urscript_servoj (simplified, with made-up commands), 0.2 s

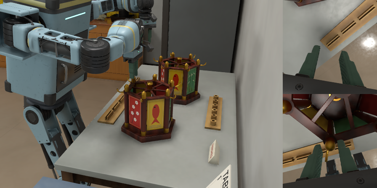R joints 91 13 -83 104 83 -97 94, 367 10 233, 0 0 -100, -5 -100 0, 28. L joints 99 89 -81 130 95 -96 -13, 301 408 284, 1 0 -100, -81 -59 -1, 36. Torso joints 508. Base. Camera 765 -1131 690, -27 87 -42, 95 30 0
right: servoj([1.5907, 0.2188, -1.4410, 1.8204, 1.4466, -1.6989, 1.6346])
right: rq_move(190)
left: servoj([1.7304, 1.5535, -1.4141, 2.2610, 1.6526, -1.6767, -0.2297])
left: rq_move(172)
set_torso([0.508])
set_base([0.000, 0.000, 0.0000])

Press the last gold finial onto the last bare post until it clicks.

right: servoj([1.6112, 0.2181, -1.4361, 1.8168, 1.4737, -1.7040, 1.6336])
left: servoj([1.7265, 1.5506, -1.4178, 2.2579, 1.6501, -1.6747, -0.2300])
set_torso([0.509])
set_base([0.000, 0.000, -0.0002])
